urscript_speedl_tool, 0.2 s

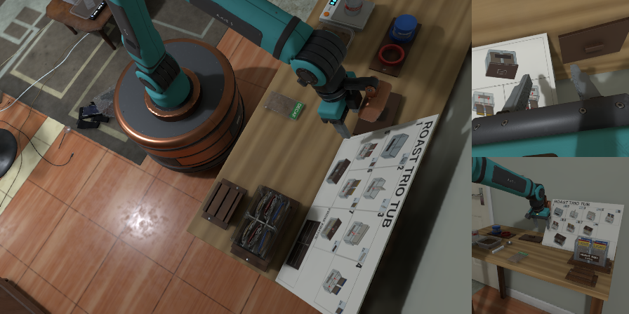R 146 737 357, 37 91 -18, 44 0 90, 63. Camera 1640, -17 92 35, 98 18 0

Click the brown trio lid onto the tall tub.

speedl(in_tool([-0.061, 0.181, 0.107, 0.00, 0.71, -0.07]), a=5)
rq_move(108)
